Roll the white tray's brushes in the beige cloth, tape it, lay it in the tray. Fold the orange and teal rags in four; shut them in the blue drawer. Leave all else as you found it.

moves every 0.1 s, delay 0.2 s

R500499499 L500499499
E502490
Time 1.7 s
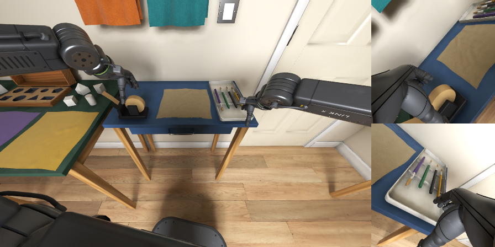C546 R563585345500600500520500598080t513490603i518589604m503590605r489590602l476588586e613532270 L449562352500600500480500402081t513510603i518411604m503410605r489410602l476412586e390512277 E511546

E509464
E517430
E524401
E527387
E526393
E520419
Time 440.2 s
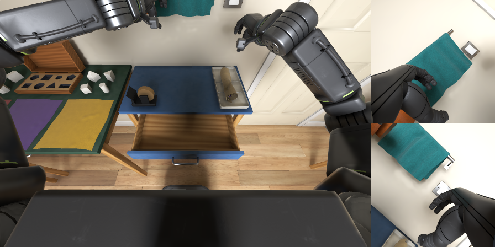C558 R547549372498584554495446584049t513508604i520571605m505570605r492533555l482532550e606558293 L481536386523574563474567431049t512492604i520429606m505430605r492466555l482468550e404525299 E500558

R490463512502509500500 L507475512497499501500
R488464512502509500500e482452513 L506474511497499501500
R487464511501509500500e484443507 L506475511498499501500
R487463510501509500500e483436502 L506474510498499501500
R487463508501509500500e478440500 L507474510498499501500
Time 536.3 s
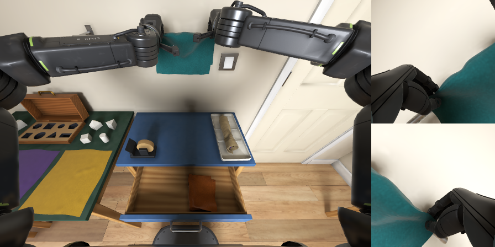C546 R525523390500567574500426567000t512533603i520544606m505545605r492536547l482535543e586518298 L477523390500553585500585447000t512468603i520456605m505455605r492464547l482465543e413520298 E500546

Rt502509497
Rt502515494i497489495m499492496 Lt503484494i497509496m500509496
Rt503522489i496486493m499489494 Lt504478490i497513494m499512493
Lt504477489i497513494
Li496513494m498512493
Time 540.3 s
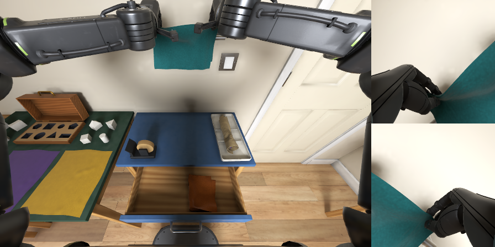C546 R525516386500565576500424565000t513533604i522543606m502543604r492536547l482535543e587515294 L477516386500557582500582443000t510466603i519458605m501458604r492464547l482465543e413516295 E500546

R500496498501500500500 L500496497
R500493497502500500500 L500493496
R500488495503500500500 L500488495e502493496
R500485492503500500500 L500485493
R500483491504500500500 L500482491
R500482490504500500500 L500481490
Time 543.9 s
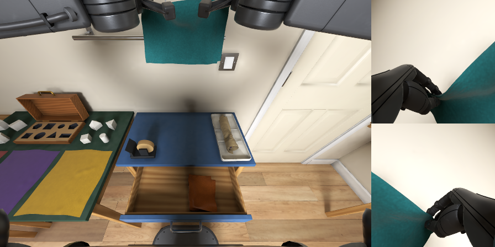C546 R525500361500554584500416554000t513533604i522543606m502543604r492536547l482535543e595509284 L477501361500553585500585447000t510466603i519458605m501458604r492464547l482465543e407507284 E500546

hold
hold
hold
hold
hold
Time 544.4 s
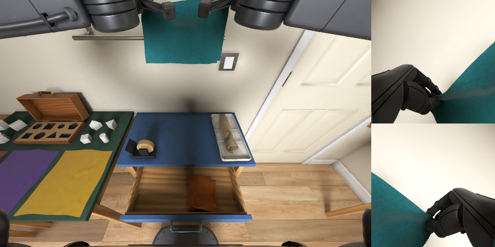C546 R525500361500554584500416554000t513533604i522543606m502543604r492536547l482535543e595509284 L477501361500553585500585447000t510466603i519458605m501458604r492464547l482465543e407507284 E500546

hold
hold
hold
hold
hold
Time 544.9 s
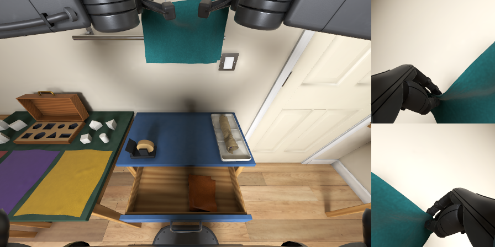C546 R525500361500554584500416554000t513533604i522543606m502543604r492536547l482535543e595509284 L477501361500553585501585447000t510466603i519458605m501458604r492464547l482465543e407507284 E500546

R500506498 L500506499e500500500
R500514499 L500514499
R500525500 L500525500
R500533501499500500500 L500532501499500500500
R500539502e503514507 L500539502e497514509
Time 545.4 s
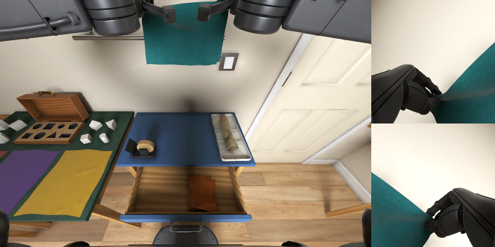C546 R525504361500553585500415553000t513533604i522543606m502543604r492536547l482535543e596510285 L477505361500553585500585447000t510466603i519458605m501458604r492464547l482465543e406508285 E500546

R500542503498500500500e502514508 L500543502498500500500e498514509
R500544503498500500500e502515509 L500544502498500500500e499515510
R500545503497500500500e501517510 L500544503497500500500e499517511
R500545503497500500500e501518511 L500545504497500500500e500518512
R500545504497500500500e500519511 L500545505497500500500e501518512
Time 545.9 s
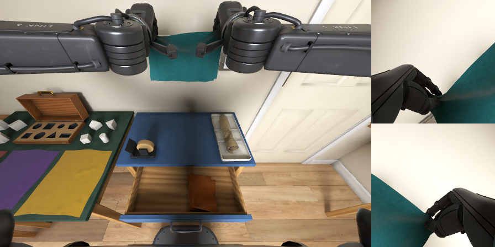C546 R525520362500555583500417555000t513533604i522543606m502543604r492536547l482535543e597517289 L477521362500555583501583445000t510466603i519458605m501458604r492464547l482465543e405514289 E500546

R501544505496500500500e499519511 L500544505497500500500e502518512
R501544506496500500500e499519511 L500544506496500500500e503519512
R501544506496500500500e498519511 L501544506495500500500e504519512
R500544507496500500500e497519511 L501544507495500500500e504519512
R500544508495500500500e496519510 L501544508495500500500e505519512
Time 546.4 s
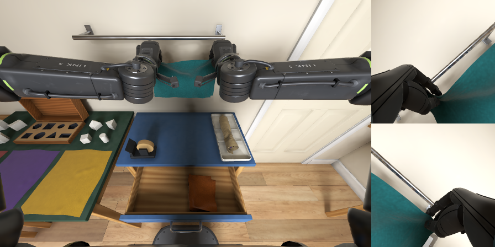C546 R525540365500559580500420559000t513533604i522543606m502543604r492536547l482535543e597525293 L477541365500559581501581441000t510466603i519458605m501458604r492464547l482465543e406522294 E500546

R500543509494500500500e496519510 L501544509495500500500e505519512
R501544509494500500500e495519510 L500543509495500500500e506520511
R501543509494500500500e495519509 L500543509494500500500e506520511
R501544508494500500500e495519509 L500543508494500500500e505520509
R501543508494500500500e494519508 L501543508494500500500e507520510
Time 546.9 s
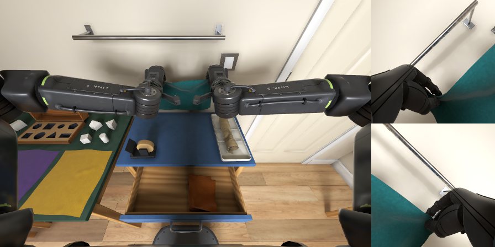C546 R525560369500566576500424566000t513533604i522543606m502543604r492536547l482535543e595533297 L478560369500565576501576435000t510466603i519458605m501458604r492464547l482465543e408530299 E500546

R500543507494500500500e494519508 L501543507494500500500e507520509
R500543507494500500500e493520508 L501544507494500500500e508520509
R500544506494500500500e493520508 L500544507493500500500e508520508
R501543506493500500500e493519507 L500543506493500500500e509520508
R501539505494500500500e493517506 L500538505494500500500e508518507
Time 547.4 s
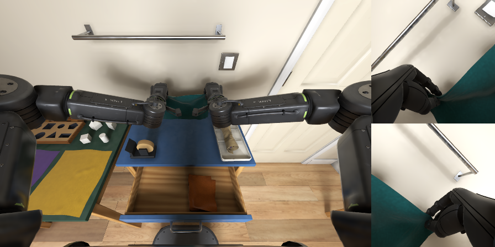C546 R525581373501573569500431573000t513533604i522543606m502543604r492536547l482535543e593541300 L478581373500572569501569428000t510466603i519458605m501458604r492464547l482465543e411538303 E500546

R500532504495500500500e494514505 L500532504495500500500e506514505
R500524502496500500500 L500523502496501500500
R500516501497500500500 L500516501497500500500
R500508500 L500508500
hold
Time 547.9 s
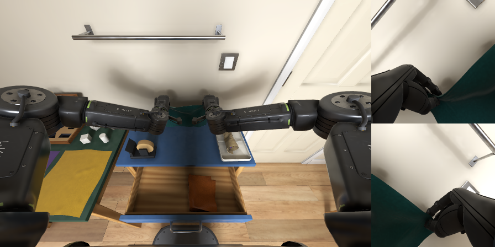C546 R525594374500577563500437577000t513533604i522543606m502543604r492536547l482535543e591547302 L478594375500577563500563423000t510466603i519458605m501458604r492464547l482465543e413544304 E500546

hold
hold
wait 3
R500502497 L500502497
R500505494499500500500 L500506494499500500500
R500510490498500500500 L500511490
